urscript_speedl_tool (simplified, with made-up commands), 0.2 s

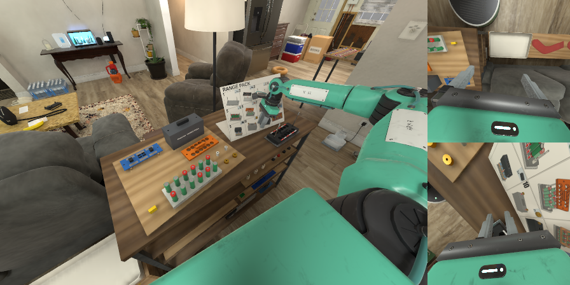R 255 486 629, -17 98 -3, -14 0 99, 27. L -472 232 68, 0 100 0, -89 0 -46, 110. Base. Head -28 45. Camera 599, 0 71 71, 100 0 0

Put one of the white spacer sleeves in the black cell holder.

right: speedl(in_tool([0.225, -0.081, 0.056, -0.10, 0.21, 0.57]), a=5)
right: rq_move(183)
left: speedl(in_tool([0.000, 0.000, 0.000, 0.00, 0.00, 0.00]), a=5)
left: rq_move(0)
set_base([0.000, 0.000, 0.00])
set_head([0.00, 0.00])
